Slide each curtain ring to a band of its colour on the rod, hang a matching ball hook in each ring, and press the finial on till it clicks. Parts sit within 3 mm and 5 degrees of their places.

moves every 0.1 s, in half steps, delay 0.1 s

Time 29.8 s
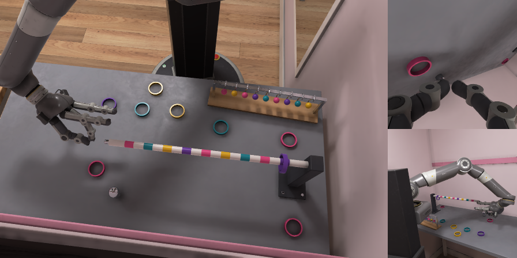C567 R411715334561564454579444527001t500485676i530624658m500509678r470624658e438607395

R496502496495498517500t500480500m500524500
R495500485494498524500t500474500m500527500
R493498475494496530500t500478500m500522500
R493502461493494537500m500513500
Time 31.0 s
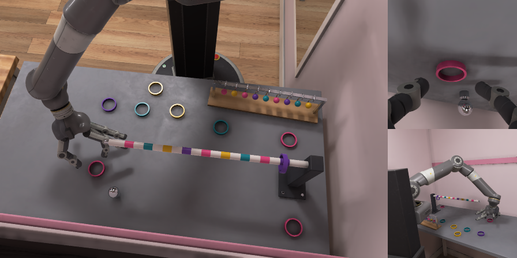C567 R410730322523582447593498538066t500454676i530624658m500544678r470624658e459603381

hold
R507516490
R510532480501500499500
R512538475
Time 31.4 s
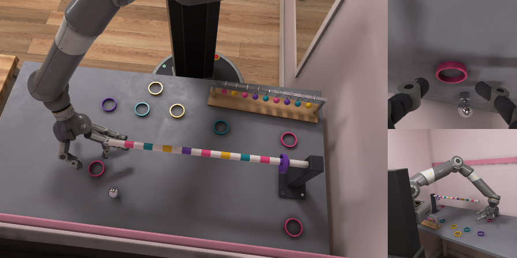C567 R411734320523582448593498538066t500454676i530624658m500544678r470624658e460606380

R509534478
R507520490
hold
hold
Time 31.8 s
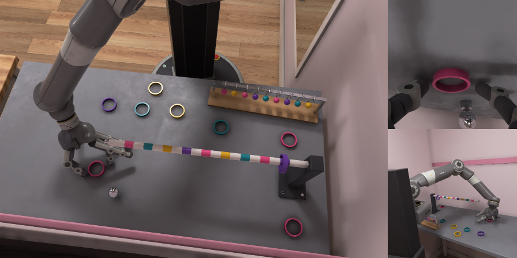C567 R413738317523582448593498538066t500454676i530624658m500544678r470624658e460610379

R501502499
Rt500504500m500496500
Rt500505500m500495500
Rm500495500
Rt500505500m500495500
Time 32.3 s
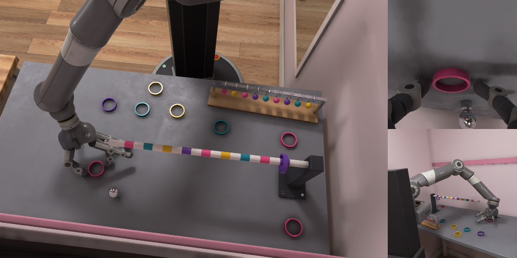C567 R413738317523582447593498538061t500456676i530624658m500540678r470624658e460610379

R501502501t500505500m500495500
Rt500505500m500494500
Rt500505500m500494500
Rt500506500m500494500
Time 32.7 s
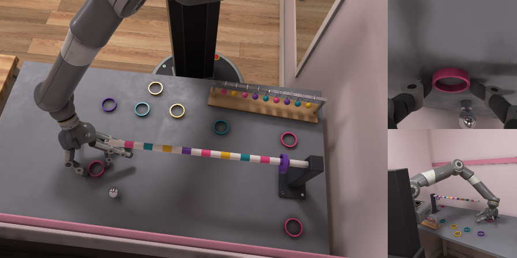C567 R413738317523582447593499538052t500459676i530624658m500535678r470624658e460610379

Rt500502499m500497499
Rt500504499i500498502m500494498r500498502
R501498501i500495505r500495505
R502476504501500496500t500506499i500493506m500493498r500493506
R502452513501502493500i500494505m500494499r500494505
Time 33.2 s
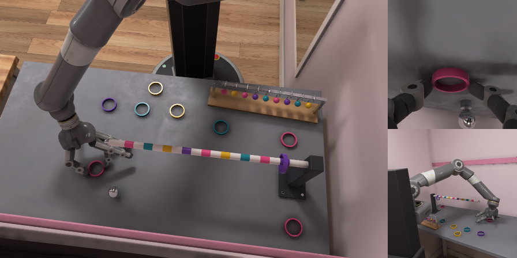C567 R413738317523582448593498538050t500460676i530620661m500533678r470620661e460610379

R506442535503508481500i500495504r500496503
R511446559507512469500
R513450572509514460500
R515450576509516454500r500497502
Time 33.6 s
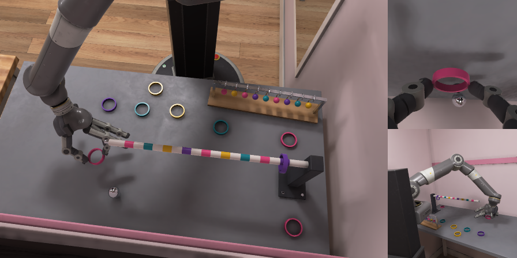C567 R415725326533579448593481531050t500460676i530615666m500533678r470615665e457601384

R513450572509516454500
R513454566511516456500i500499501r500496502
R511460559512516454500
R512464552511516453500r500496502
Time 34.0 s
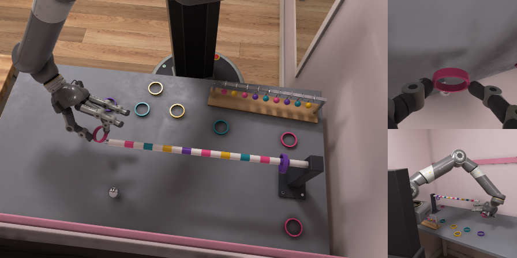C567 R419714343553567448583445514050t500460676i530614666m500533678r470610668e445593396

R508470542512516454500r500495503
R504476531512514454500
R503480514512514454500
R503482497514514455500
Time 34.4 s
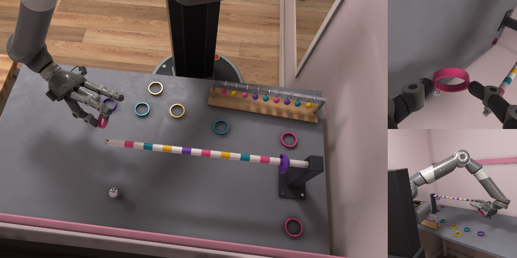C567 R421708349566553447563422500050t500460676i530613667m500533678r470606670e438595403

R502478477512514457500
R501474463512516457500
R499470450512516457500
R499466439511516456500
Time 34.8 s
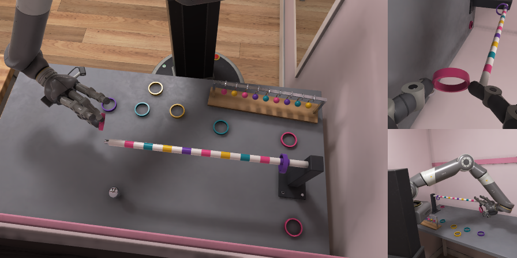C567 R421701342575533442529406484050t500460676i530613667m500533678r470606671e428604410

R501466436509516460500
R501468436508514464500
R500474446507512471500
R500482462505508480500
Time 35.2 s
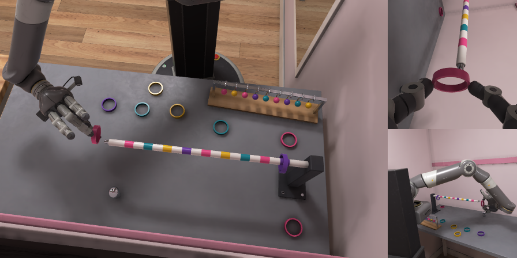C567 R421695329575518437503403476050t500460676i530613667m500533678r470606671e425609411

R500490479502504489500
hold
hold
R500500503499502501500
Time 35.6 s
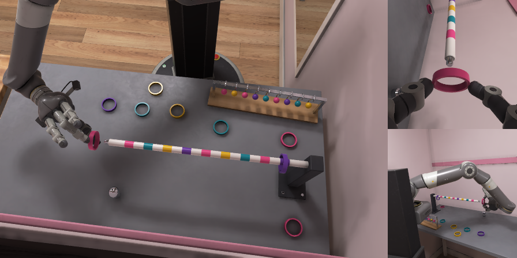C567 R421693325575514435495404474050t500460676i530613667m500533678r470606671e424612411

hold
R500500500
R504500498
R527502497501498499500
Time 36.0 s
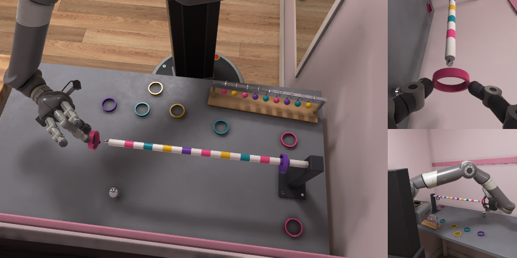C567 R421693325574514435496403474050t500460676i530613667m500533678r470606671e424611411

R552502493500498497500
R579502491
R596500490
R608500488
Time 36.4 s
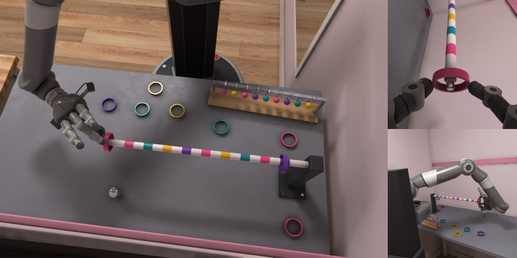C567 R434693324575513435494403475050t500460676i530613667m500533678r470606671e427607408

R615500486
R615500486e549464464
R617498487500498500500
R617500487
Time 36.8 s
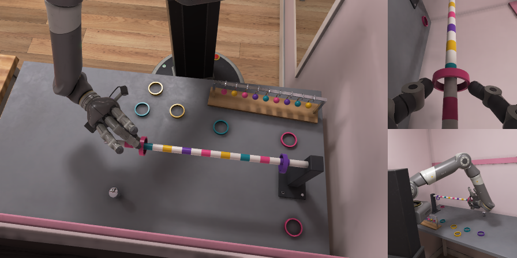C567 R460693321575513435494403475050t500460676i530613667m500533678r470606671e437598401

R615500486
R615498486
R617500487
R617500487
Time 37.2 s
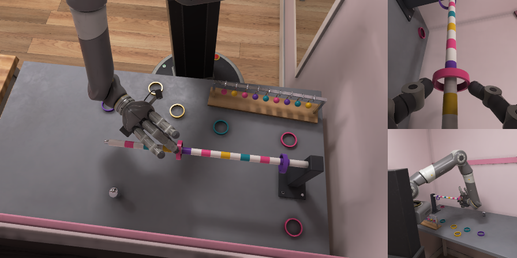C567 R486693317575513436494403475050t500460676i530613667m500533678r470605671e447593395

R615500486e554486471
R615498486
R617498487
R615498486
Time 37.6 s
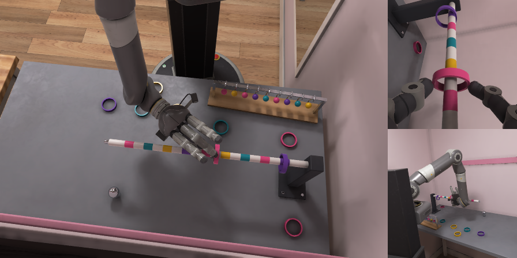C567 R515693314576513436494403475050t500460676i530613667m500533678r470605671e461590387

R613502486
R601506490
R585510496e546508477
R557514500e532512480
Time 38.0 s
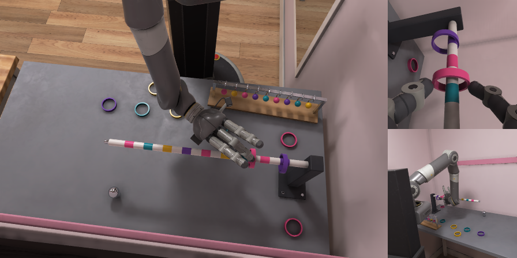C567 R536694311576513436494403475050t500460676i530613667m500533678r470605671e469591382

R534518501
R513512501
hold
hold
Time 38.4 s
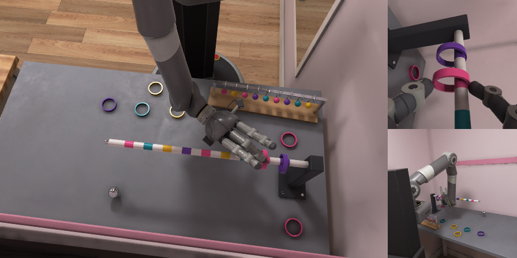C567 R542697312575513436494403475050t500461676i530613667m500533678r470605671e474593379

R500502500
hold
R501502501
hold
hold
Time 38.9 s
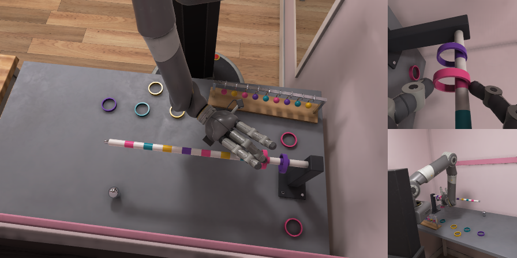C567 R543697312575513436494403475050t500461676i530613667m500534678r470605671e474594379

Rt500502500m500494499
Rt500501500m500498500
Rt500499500m500501500
R500500500t500498500m500502500
Rt500496500m500503500
Rt500495500m500504500
Rt500494500i500506496m500508500r500509494
Ri500507495m500506499r500514491
